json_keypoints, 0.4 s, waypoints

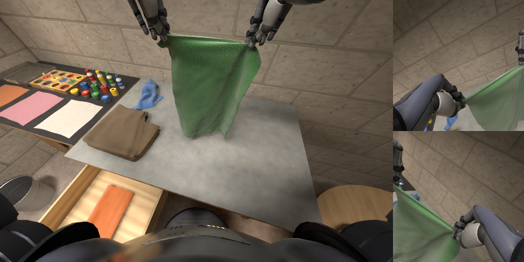R 499 -138 1246, 26 16 -95, 96 8 28, 0, tips 17 39 124, 22 53 126, 8 49 126, -13 48 121, -28 49 110. L 502 77 1259, 24 -21 -95, -96 8 -26, 0, tips 17 -38 125, 22 -49 125, 8 -47 126, -12 -46 121, -27 -49 109. Base. Head 0 53. Camera 125 0 1368, 61 0 -80, 0 -100 0
{"right": {"points": [467.4, -157.5, 1360.3, 489.5, -139.2, 1243.3, 508.6, -137.5, 1248.9], "thumb": [16.6, 38.9, 124.2], "index": [22.0, 52.8, 126.4], "middle": [7.7, 48.9, 125.9], "ring": [-12.9, 47.5, 121.4], "little": [-27.9, 48.6, 109.6]}, "left": {"points": [472.8, 102.7, 1372.8, 492.2, 78.2, 1256.5, 511.4, 76.6, 1261.8], "thumb": [16.9, -37.8, 124.8], "index": [21.6, -49.5, 125.4], "middle": [7.7, -47.1, 125.8], "ring": [-12.1, -46.4, 121.3], "little": [-27.3, -48.7, 108.8]}, "base": [0.0, 0.0, 0.000], "head": [0.000, 0.919]}

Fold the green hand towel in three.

{"right": {"points": [469.9, -162.4, 1356.6, 491.6, -143.0, 1239.8, 510.7, -141.0, 1245.3], "thumb": [19.1, 72.5, 107.0], "index": [19.0, 30.8, 116.2], "middle": [4.7, 38.5, 120.3], "ring": [-12.9, 48.4, 121.4], "little": [-27.8, 48.5, 109.6]}, "left": {"points": [469.4, 102.5, 1377.9, 490.4, 83.6, 1260.8, 509.6, 81.7, 1266.3], "thumb": [19.8, -72.0, 107.2], "index": [19.2, -29.9, 116.5], "middle": [5.4, -37.7, 120.4], "ring": [-12.1, -46.5, 121.3], "little": [-28.0, -49.5, 109.7]}, "head": [-0.001, 0.919]}
